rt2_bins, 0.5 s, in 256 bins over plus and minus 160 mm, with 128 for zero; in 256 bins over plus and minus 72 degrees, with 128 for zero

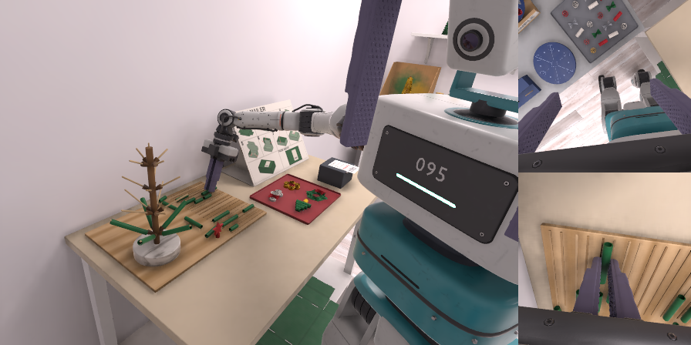R 256 -705 30, 30 16 -94, -48 88 0, 11. L 353 121 502, 0 0 -100, 0 -100 0, 128. Base. Camera 544 249 581, -41 -80 -43, -91 42 8

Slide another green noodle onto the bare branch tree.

0 160 159 178 107 119 147 255 128 128 128 128 128 128 0 128 128 128
